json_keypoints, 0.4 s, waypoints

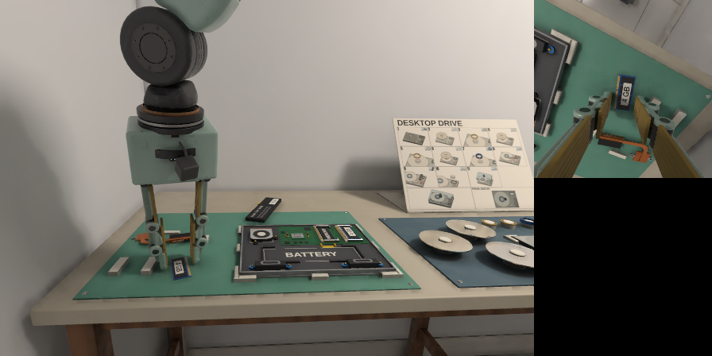R 910 -403 33, 8 -22 -97, 94 33 0, 42. Base. Camera 781 57 288, -7 -97 -25, -100 6 1
{"arm": {"points": [900.8, -376.3, 149.2, 880.9, -413.0, 32.5, 939.4, -392.7, 32.6]}, "base": [0.0, 0.0, 0.000]}

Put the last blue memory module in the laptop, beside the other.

{"arm": {"points": [900.6, -376.2, 144.1, 889.4, -410.1, 27.5, 930.9, -395.6, 27.6]}}
